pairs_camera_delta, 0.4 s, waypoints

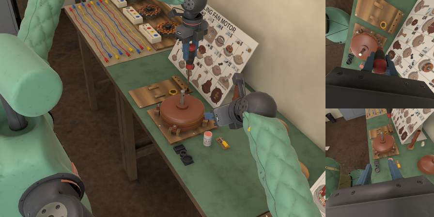R 155 13 1093, -34 5 94, 90 -29 34, 46. L 97 -192 1352, -1 76 65, 78 -40 48, 29. Camera 963, -1 -76 -65

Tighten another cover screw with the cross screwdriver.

R: position x=+0 y=+0 z=+0 | L: position x=+3 y=+10 z=+4 grip=-29
